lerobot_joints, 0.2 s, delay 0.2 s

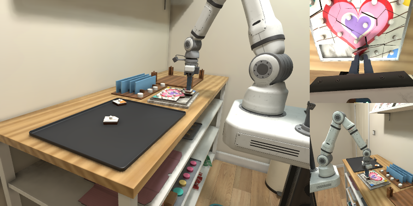R joints 27 20 129 0 31 -36, 411 -178 950, 0 0 -100, 15 -99 0, 11. Torso joints 538. Base. Camera 107 847 1200, 42 -85 -31, -89 -45 4
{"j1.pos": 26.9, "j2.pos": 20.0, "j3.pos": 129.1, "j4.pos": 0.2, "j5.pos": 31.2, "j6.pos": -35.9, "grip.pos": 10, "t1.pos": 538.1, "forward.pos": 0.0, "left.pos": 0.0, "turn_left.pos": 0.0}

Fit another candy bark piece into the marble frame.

{"j1.pos": 26.9, "j2.pos": 21.1, "j3.pos": 129.3, "j4.pos": 0.2, "j5.pos": 29.9, "j6.pos": -35.9, "grip.pos": 0, "t1.pos": 538.1, "forward.pos": -0.1, "left.pos": 0.0, "turn_left.pos": 0.0}
